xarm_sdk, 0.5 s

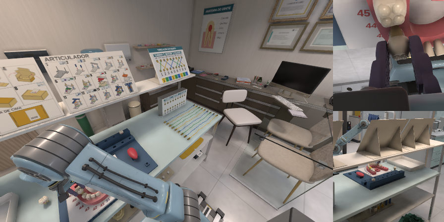R 450 282 95, -27 -19 -94, 33 -94 9, 22. Base. Camera 5 124 697, 61 -57 -56, -68 -73 0
arm.set_servo_cartesian([450.0, 282.0, 94.6, 174.4, 18.5, 17.7])
arm.set_gripper_position(262)
base.move(0.0, 0.0, 0.0)

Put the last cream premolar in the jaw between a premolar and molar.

arm.set_servo_cartesian([450.0, 282.1, 88.8, 175.4, 18.5, 19.3])
arm.set_gripper_position(5)
base.move(0.0, 0.1, 0.0)
